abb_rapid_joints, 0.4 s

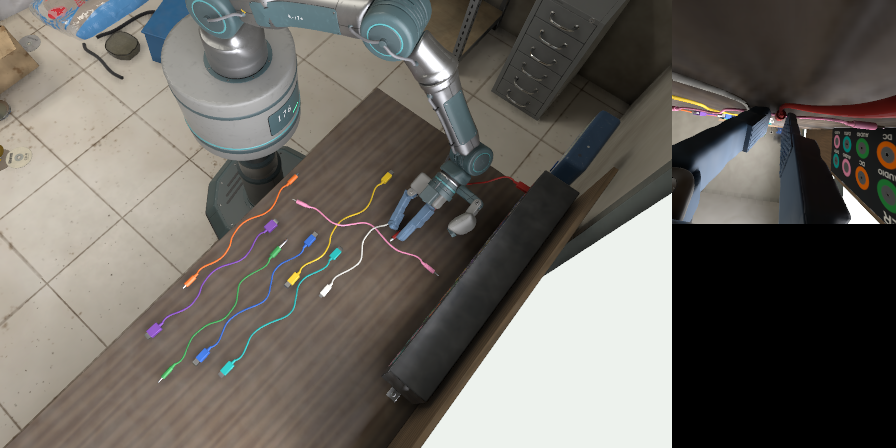R joints -4 69 78 121 -76 -22, 602 -168 20, -24 -85 -47, 93 -34 15, 18. Torso joints 258. Base. Camera 658 -609 1067, -18 34 -92, 87 50 1
MoveAbsJ [-3.8,69.0,78.2,121.1,-76.2,-21.9], vmax, fine, tool0;
g_MoveTo 18.5;
Set_torso [257.7];
Set_base [0.0,0.0,0.0];

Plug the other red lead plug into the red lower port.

MoveAbsJ [-3.8,69.0,78.5,120.9,-75.7,-21.3], vmax, fine, tool0;
g_MoveTo 8.5;
